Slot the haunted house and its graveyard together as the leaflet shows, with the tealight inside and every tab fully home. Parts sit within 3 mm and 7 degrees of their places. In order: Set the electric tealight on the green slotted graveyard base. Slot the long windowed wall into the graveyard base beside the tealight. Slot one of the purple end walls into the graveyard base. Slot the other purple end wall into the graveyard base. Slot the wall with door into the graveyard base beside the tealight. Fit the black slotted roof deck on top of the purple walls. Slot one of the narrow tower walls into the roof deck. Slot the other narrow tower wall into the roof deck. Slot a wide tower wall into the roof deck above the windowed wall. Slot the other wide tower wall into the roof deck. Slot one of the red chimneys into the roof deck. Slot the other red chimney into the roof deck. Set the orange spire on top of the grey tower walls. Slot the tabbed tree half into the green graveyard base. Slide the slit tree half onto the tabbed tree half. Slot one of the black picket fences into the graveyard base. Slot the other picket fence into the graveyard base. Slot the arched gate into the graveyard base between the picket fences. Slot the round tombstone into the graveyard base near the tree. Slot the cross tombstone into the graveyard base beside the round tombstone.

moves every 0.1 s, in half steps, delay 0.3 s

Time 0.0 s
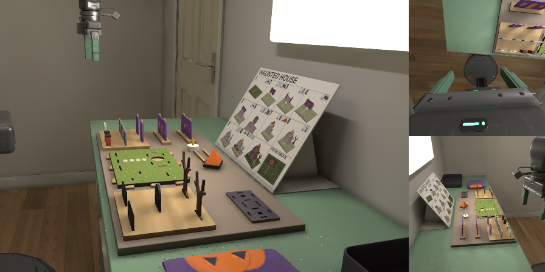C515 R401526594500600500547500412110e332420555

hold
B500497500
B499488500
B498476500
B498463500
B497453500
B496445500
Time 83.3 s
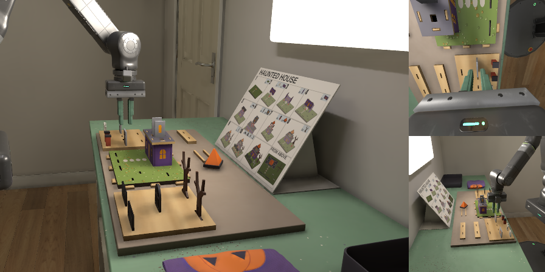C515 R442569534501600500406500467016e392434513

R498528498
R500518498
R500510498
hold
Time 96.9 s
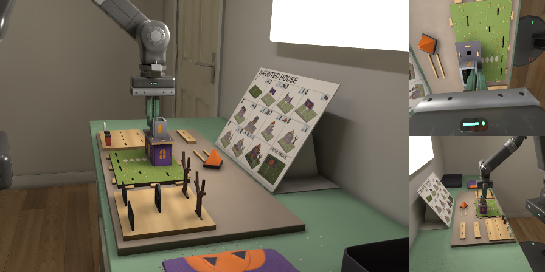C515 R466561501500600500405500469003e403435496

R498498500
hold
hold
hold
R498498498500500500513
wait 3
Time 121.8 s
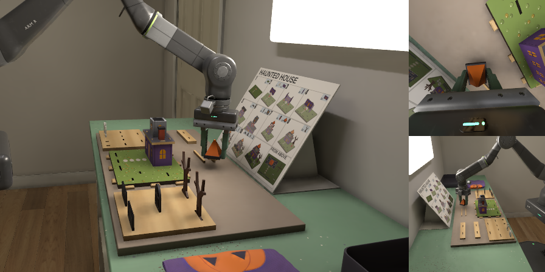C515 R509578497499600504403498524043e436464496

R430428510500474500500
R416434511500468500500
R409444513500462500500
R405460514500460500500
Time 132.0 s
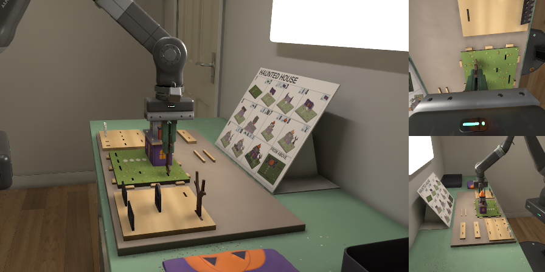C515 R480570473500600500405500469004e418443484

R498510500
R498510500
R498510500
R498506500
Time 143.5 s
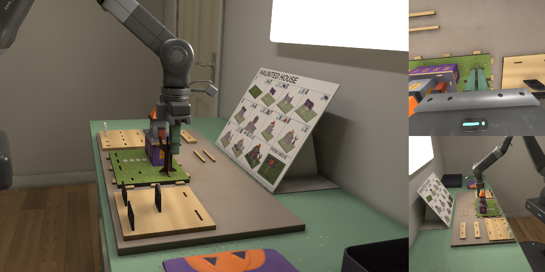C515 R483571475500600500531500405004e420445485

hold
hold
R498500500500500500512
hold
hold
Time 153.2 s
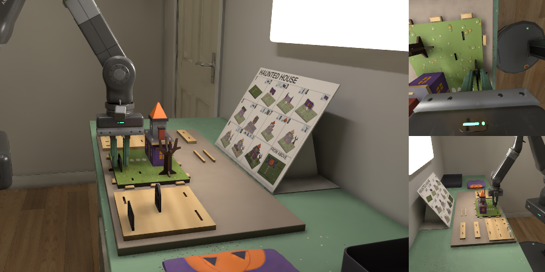C515 R449583481499600500405499469016e413440490

R500458498
R502462489
R506470474
R514478452
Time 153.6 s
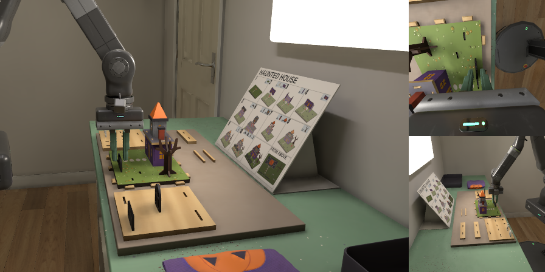C515 R449578481500600500405500469016e408436489

R517482430
R522486415
R526490408500500498500
R527494404
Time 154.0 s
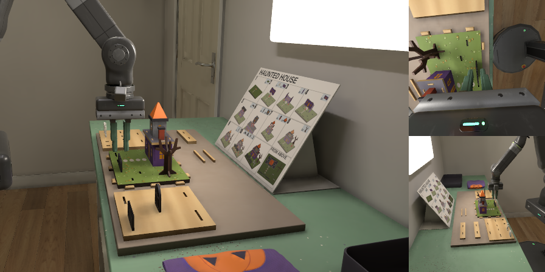C515 R451571475500600500405500469016e404433485

R525496404
R525498404
R526500406
R526502406
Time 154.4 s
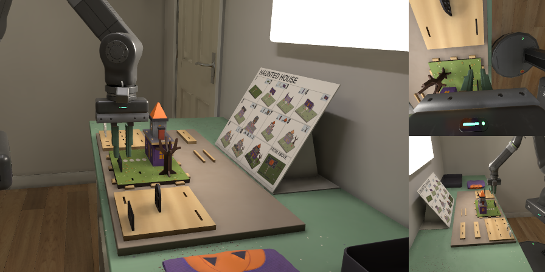C515 R456569456500600500405500469016e406434474

R525504404
R525504404
R524506408
R521510423
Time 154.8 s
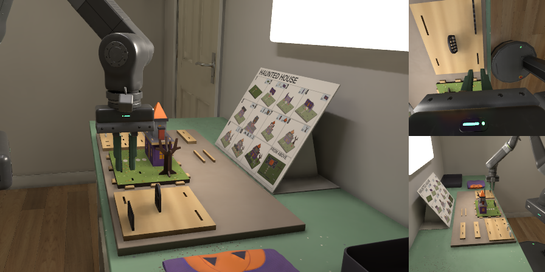C515 R462569435500600500405500469016e411438463

R515514441
R510518461
R505520478
R502526491
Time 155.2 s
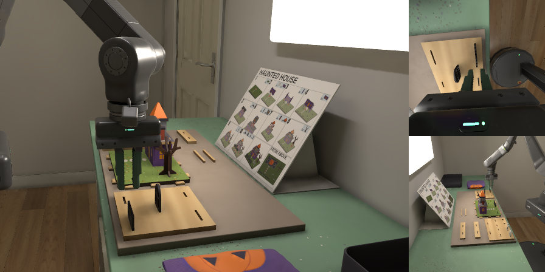C515 R467571416500600500405500469016e416444453

R500532498
R498532500
R497528503
R498518502
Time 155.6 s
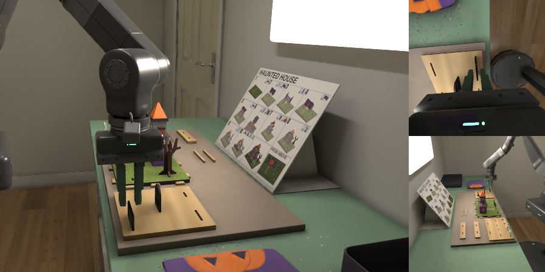C515 R469576410500600500405500469016e419449448

R498510502
R498504500
hold
hold
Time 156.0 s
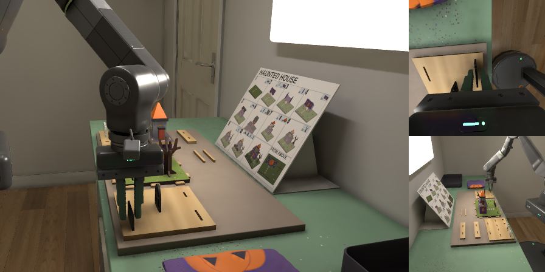C515 R469582410500600500405500469016e422452447

hold
R498498500500500500484
hold
hold
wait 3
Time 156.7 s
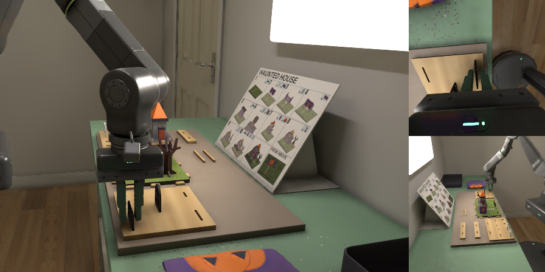C515 R469583410500600500405500469016e422452447

hold
hold
R496480501
R497464503
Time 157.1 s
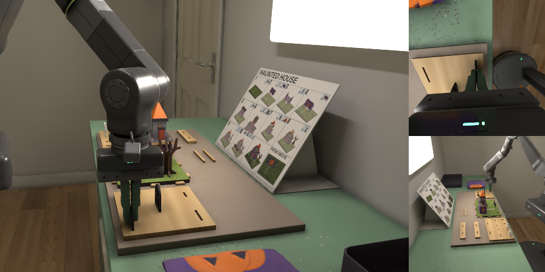C515 R469583410500600500405500469003e422452447

R493458514
R490464529
R483472553
R476476573
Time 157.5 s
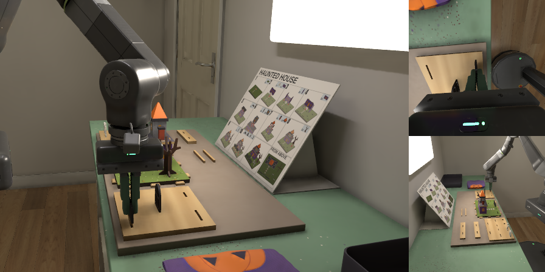C515 R468578410500600500405500469003e421450448

R471480591
R467482600
R466486604
R466488604
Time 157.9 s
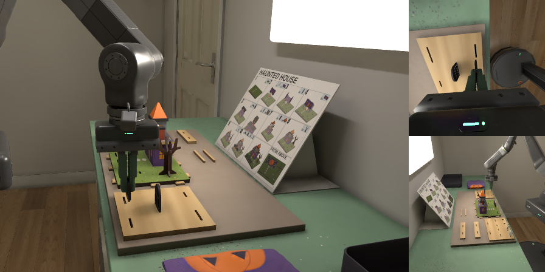C515 R465572423500600500405500469003e416444455

R468490604
R468490602
R468492602
R466494604
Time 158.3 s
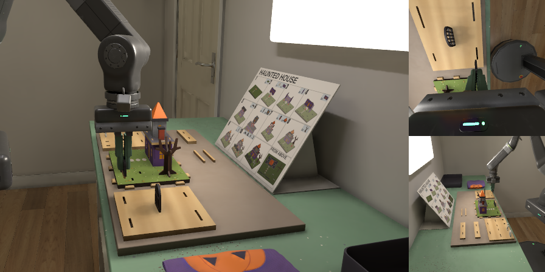C515 R458570445500600499405500469003e410437467

R466496604
R466498602
R468500602
R468504604
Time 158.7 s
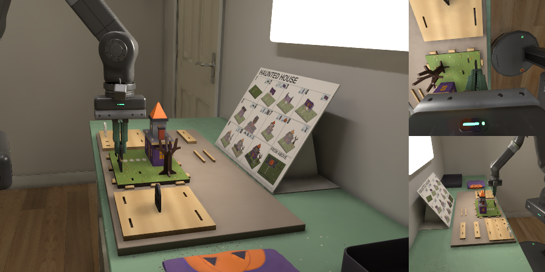C515 R452569467500600499405500469003e404433479

R468506604
R467510600
R474516584
R480520566
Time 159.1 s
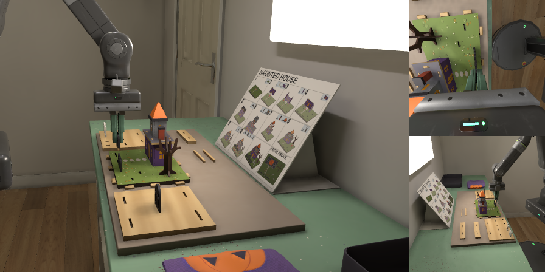C515 R446569489500600499405500469003e399431490

R487524542
R491526525
R496524509
R498520502
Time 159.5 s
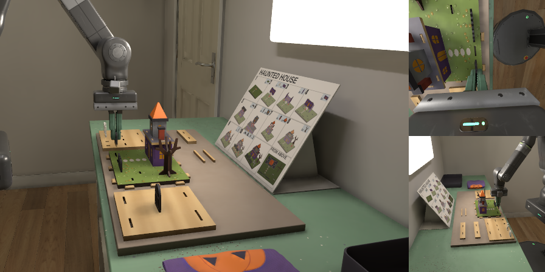C515 R441573505500600500405500469003e397432501

R498514498
R498510498
hold
hold
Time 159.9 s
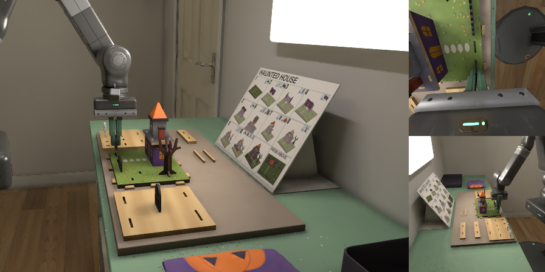C515 R440578508500600500405500469003e400435505

hold
hold
hold
R500500498
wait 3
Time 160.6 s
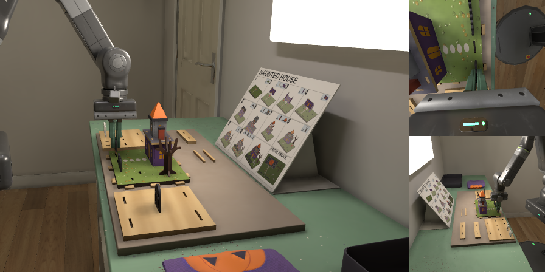C515 R440579507500600500405500469003e402436505

hold
R500502500
R500506500
R500508498
R498510498
R498510498
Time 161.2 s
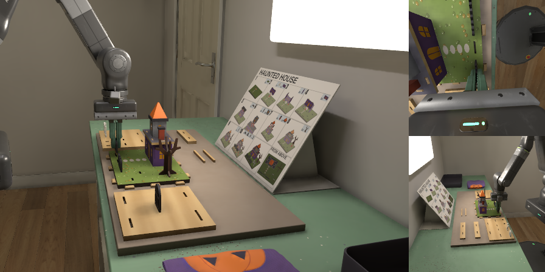C515 R440579507500600500405500469003e402436505

R498510500
R500512500
R498508500
hold
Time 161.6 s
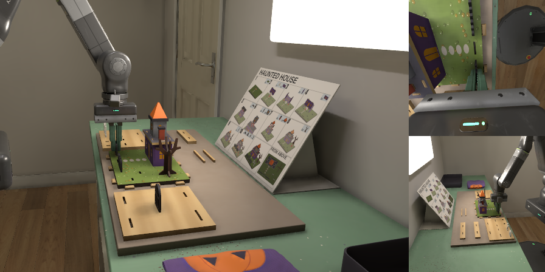C515 R440581507500600500405500469003e404437506

hold
R498500498500500500513
hold
hold
hold
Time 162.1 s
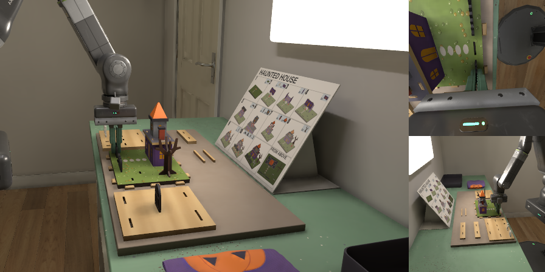C515 R440583507500600500405500469003e405438507

hold
hold
R500484500
R500470500
R498460498
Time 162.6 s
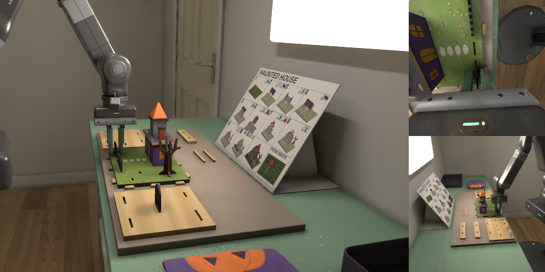C515 R440583507500600500405500469016e405439507

R499458496
R503462487
R511468475
R522474452
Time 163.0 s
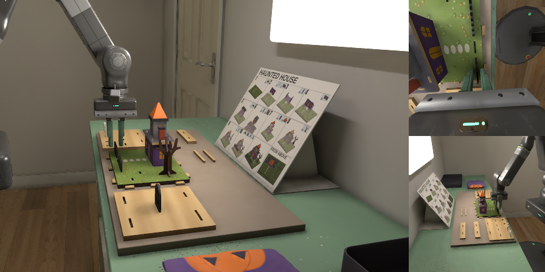C515 R440577507500600500405500469016e401435505

R533476431
R540480415
R545484408
R546488403
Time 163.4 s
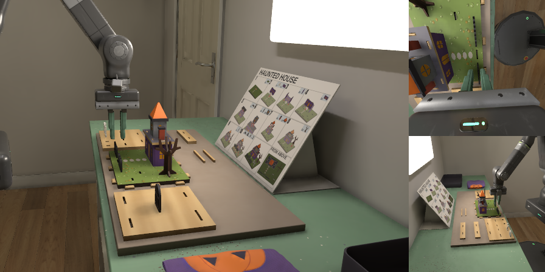C515 R444570500500600500405500469016e397432499

R546490403
R546490403
R546492405
R546494405
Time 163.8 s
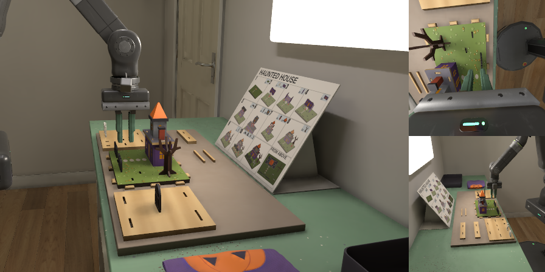C515 R453567480500600500405500469016e401432488

R546496405
R544496404
R544498404
R544502406
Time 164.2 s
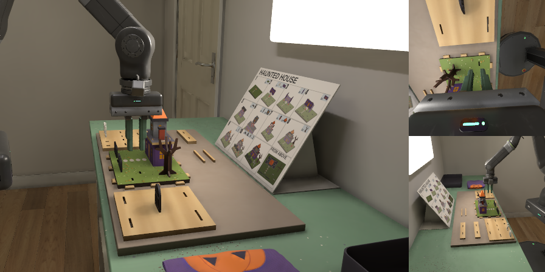C515 R463566459500600500405500469016e407435478

R545504408
R538506422
R527510440
R516514463
